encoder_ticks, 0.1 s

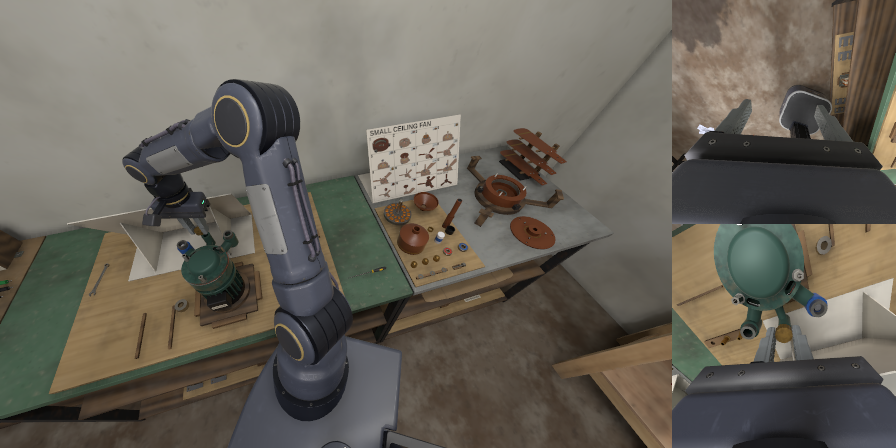R joints 27 21 13 92 -27 64 -110, 451 -383 252, 0 0 -100, 96 27 0, 24. L joints -34 32 -77 86 16 73 -26, 436 400 324, 0 -1 -100, 26 -96 1, 92. Torso joints 565. Base. Head -76 52. Camera -9 -74 792, 14 -60 -78, -97 -24 0
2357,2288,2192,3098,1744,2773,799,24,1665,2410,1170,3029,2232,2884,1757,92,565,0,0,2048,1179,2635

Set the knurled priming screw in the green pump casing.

2358,2289,2192,3099,1744,2771,799,0,1666,2410,1170,3029,2233,2884,1757,92,565,0,0,2048,1179,2635
